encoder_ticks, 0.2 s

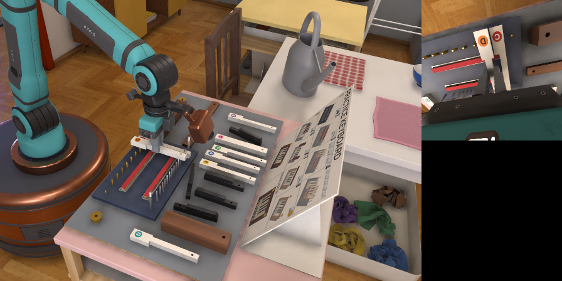R joints 8 7 101 0 72 -16, 711 -96 68, 0 0 -100, -13 99 0, 11. Camera 1153 -713 731, -32 70 -64, 88 47 8
2144,2130,3198,2047,2862,1870,11

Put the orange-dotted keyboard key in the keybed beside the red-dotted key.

2143,2133,3204,2047,2854,1871,0
